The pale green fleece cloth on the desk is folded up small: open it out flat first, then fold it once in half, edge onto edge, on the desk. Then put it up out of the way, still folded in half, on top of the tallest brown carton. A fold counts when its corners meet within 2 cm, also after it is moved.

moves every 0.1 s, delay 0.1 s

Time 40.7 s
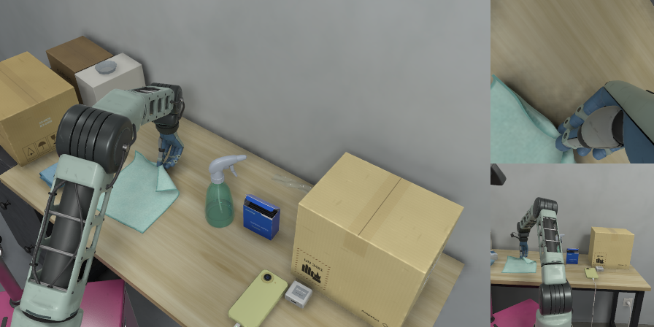C544 R441738499468574441536567565000t513533606i518545606m503543606r489539602l476541592e435640414

Rt500486498i500515500m500516500l500521500
Rt501484498i500517499m500514500r501511500l502515499
Rt500489499m500507500r500508499l502507499
Rt500496500i500504499l501502499
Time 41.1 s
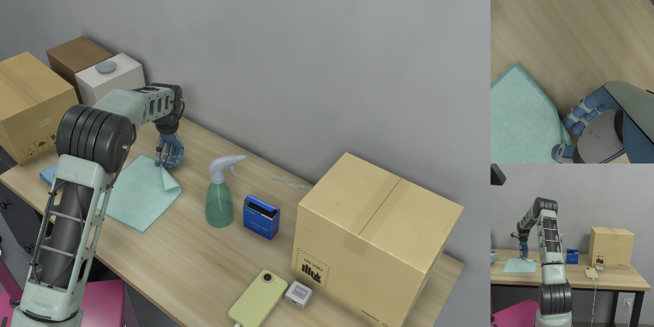C544 R441737499468574441536567565026t513520604i518558606m503559606r490556603l476561592e435640414

hold
hold
hold
hold
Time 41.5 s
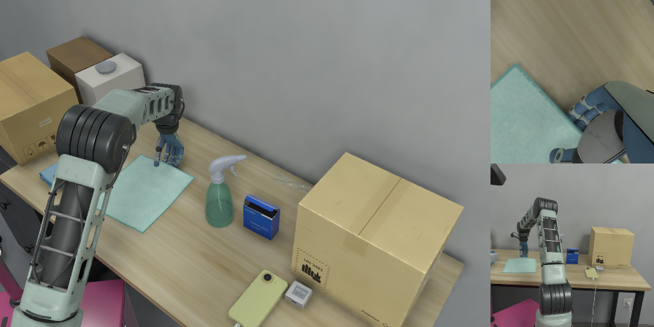C544 R441737499468574441536567565029t513519605i518560606m503560606r489560602l476562592e435640414

hold
R501493502
R505482509
R505472510503500498500
R501466503509500495500
R494465489514500493500
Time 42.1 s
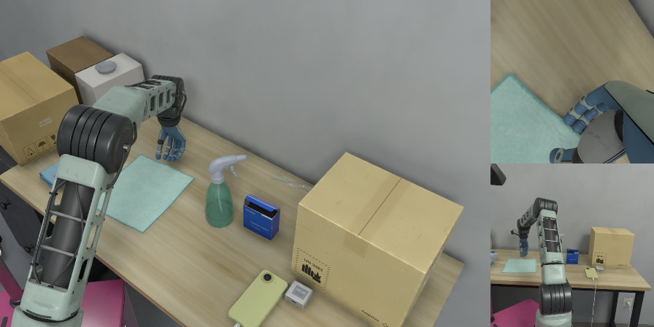C544 R443731502469576443537565566029t513519605i518560606m503560606r489560602l476562592e434640414

R486470474515500492500
R479477462514500492500
R475487455512500494500
R473494451510500495500
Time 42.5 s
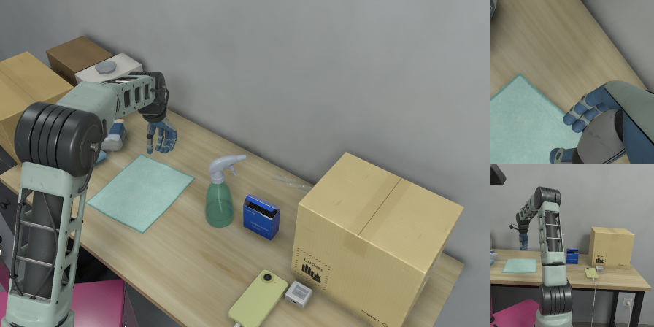C544 R438719493478589460543546578029t513519605i518560606m503560606r489560602l476562592e425625395

R473496451508500495500
R473496450508500495500
R473496451508500496500
R472496450509500496500
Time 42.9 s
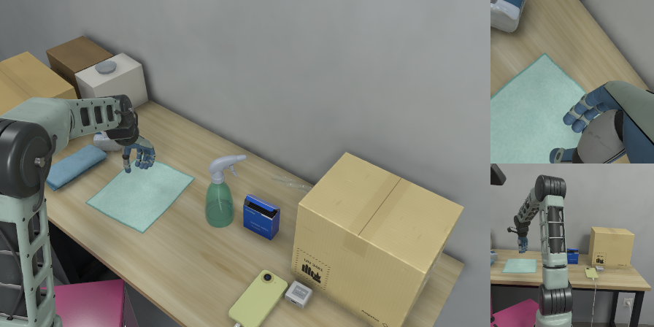C544 R427718472485595472546531583029t513519605i518560606m503560606r489560602l476562592e414614372

R473497451509500495500
R478497460507500496500
R488498479
hold
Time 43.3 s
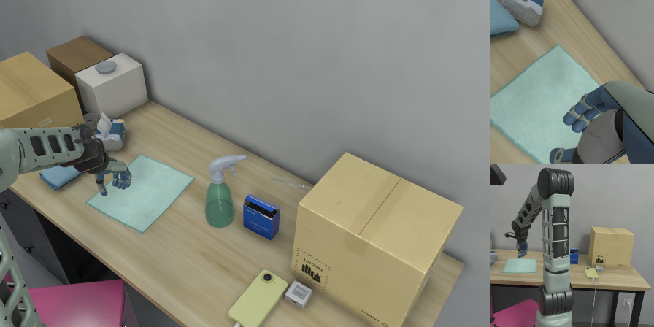C544 R416717453491598485547517586029t513519605i518560606m503560606r489560602l476562592e404609348

hold
hold
R502515503504501497500
R503530506508501495500
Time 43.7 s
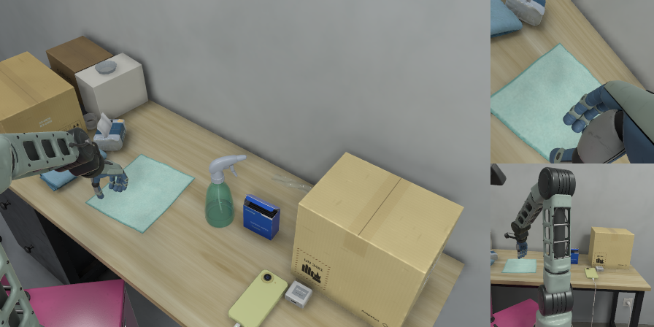C544 R416717452491599485547517586029t513519605i518560606m503560606r489560602l476562592e404609347

R502532506509501495500
R501527505508501495500
R501525504507501496500
R500523504506501497500
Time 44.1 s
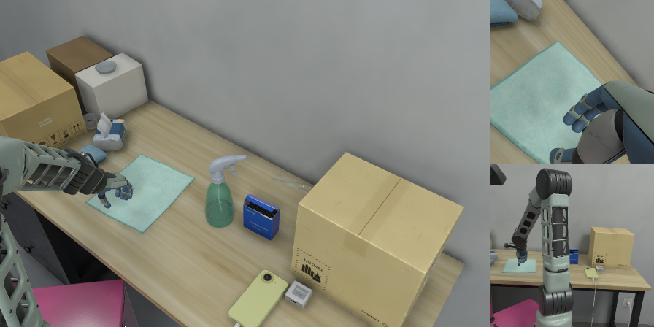C544 R417729454499600497549504587029t513519605i518560606m503560606r489560602l476562592e406610355

R499519503505500498500
R500516502
R500514500
R500510500
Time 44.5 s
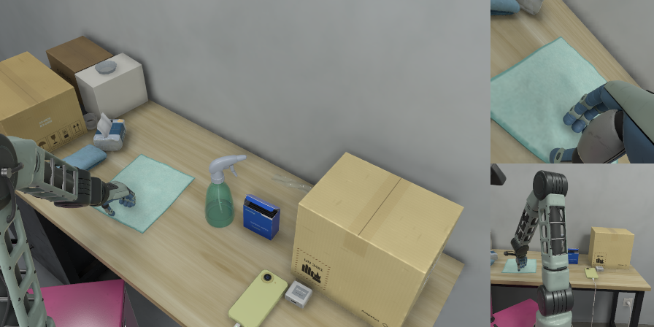C544 R417738456502600503550496587029t513519605i518560606m503560606r489560602l476562592e408612364

hold
hold
Rt500502500i500497499m500498499r500499500l500499500
Rt500506500i500493500m500494500r500495500l500495500
hold
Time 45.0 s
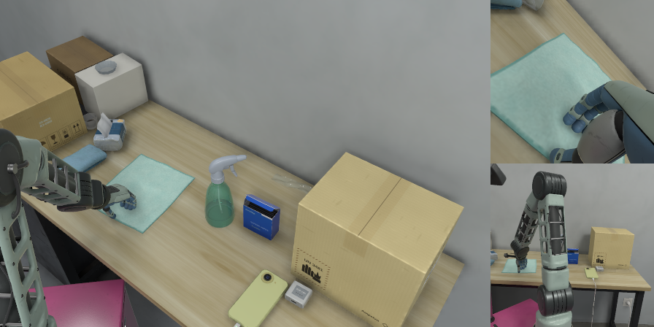C544 R418740456501600503550497587028t513519604i518560606m503560606r489560602l476562592e409612366

Ri500495500m500495500r500495500l501495500
Rt500500499i500493500m500494500r500495500l501495500
Rt500499500i500493500m500494500r500495500l500495500
Ri500493500m500494500r500495500l500495500
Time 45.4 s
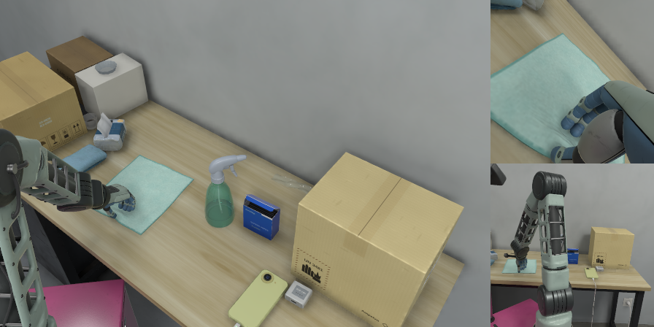C544 R417740456501600503550497587020t513521605i518553606m503553605r489554602l477555592e408612366

Ri500492499m500494499r500495500l500495500
Ri500492499m500494500r500495500l500495500
Ri500493499m500495500r500495500l500495500
Ri500494498m500495500r500495500l500495500
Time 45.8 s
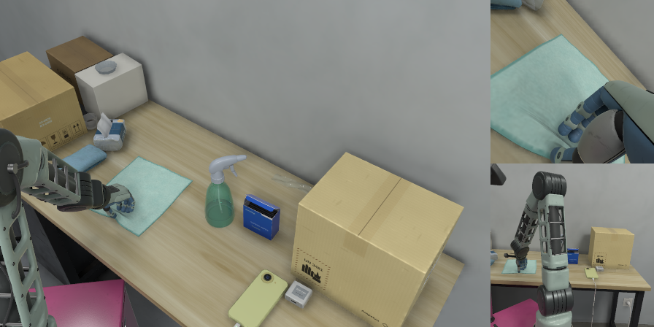C544 R418740456501600503550496587012t513520605i518544606m503546605r489548602l477549592e409612366

Rm500495500r500495500l500495500
Rt500504500i499500500m500499500r500493500l500494500
Rt500509499i499499500m500499499
Rt501514497i499497499m501499499
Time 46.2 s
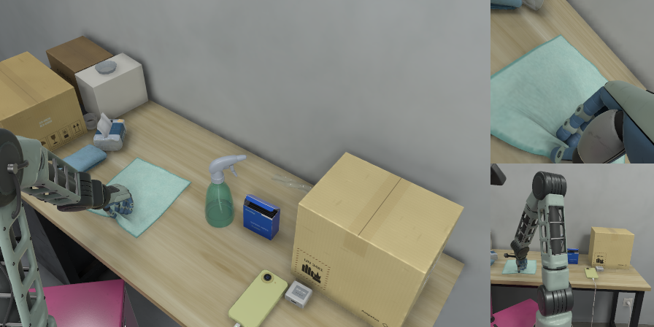C544 R418740456501600503550497587007t513520605i518539604m503540605r489542602l476543592e409612366

Rt501516496i499494497m501497498
hold
Ri500494497m500497499
R500501500
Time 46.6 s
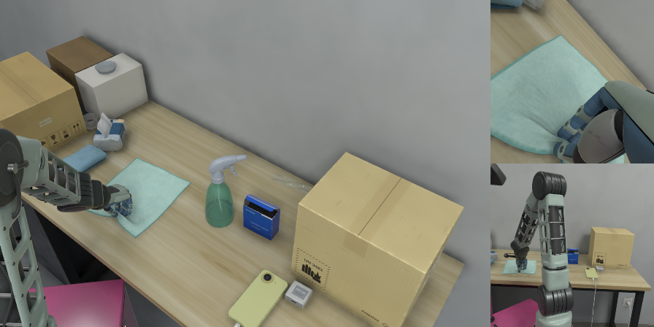C544 R418741456501600503550497587001t513526604i517539604m504539604r489538602l476540592e409612366

hold
hold
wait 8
R501495501499501500500
R502486504496501501500
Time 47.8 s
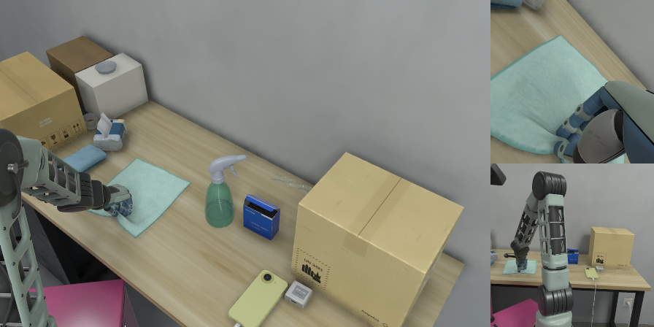C544 R418741456501600503550496587000t513526604i518539604m504539604r489538602l476540592e409612366

R503480506495500503500
R503477506495500503500
R501482504497500502500
hold
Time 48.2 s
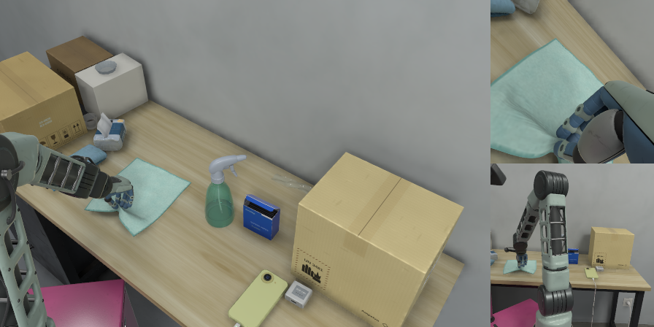C544 R419734458498600497551504586000t513527604i518539604m504539604r489538602l476540592e408611362

hold
R500499500
hold
hold
R500498501499500500500
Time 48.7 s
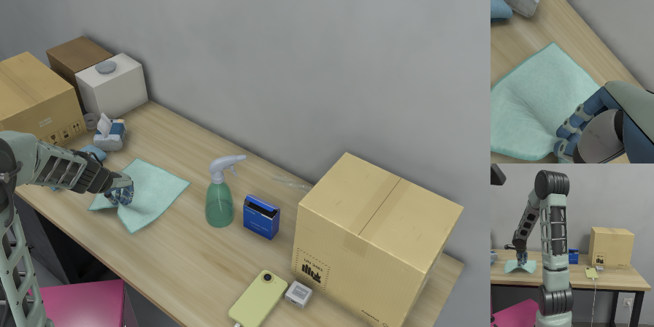C544 R419732458498600496550505586000t513527604i518539604m504539604r489538602l476540592e408611361

R504490507496501502500
R509481514492502504500
R513478520489501506500
R514479525487500508500
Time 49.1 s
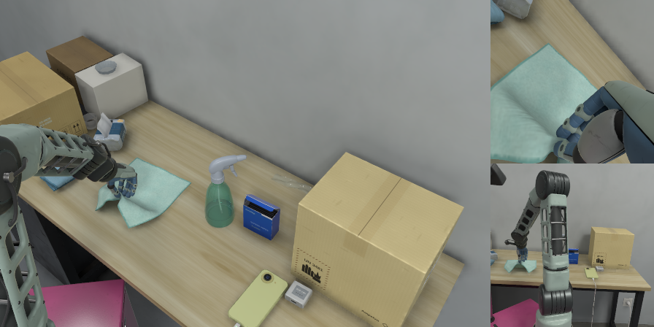C544 R422726462494599488552514584000t513527604i518539604m504539604r489538602l476540592e409611362

R515485527486500510500
R516493529485500510500
R517503529485500509500
R517511528486500508500
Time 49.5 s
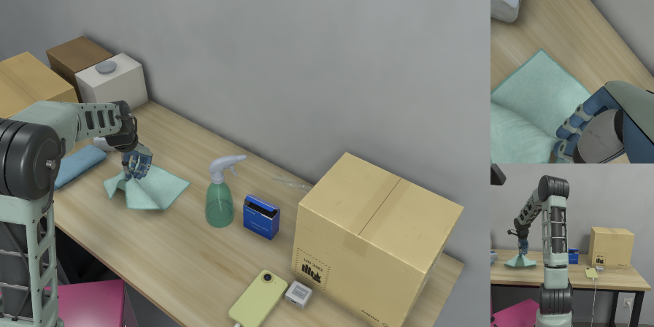C544 R428721474480592467548538579000t513526604i518539604m504539604r489538602l476540592e419615374

R516516526487500508500
R513518523488500507500
R511518520491500506500
R510518517493500504500
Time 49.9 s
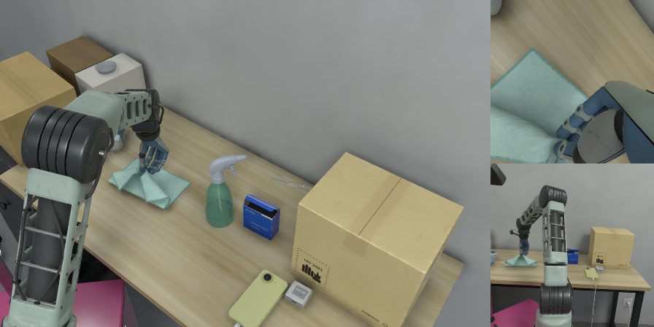C544 R435728484470582451543558570000t513526604i518539604m504538604r489538602l476540592e432625393

R509519515494500503500
R508519514495500503500
R506514510496500503500
R503507504
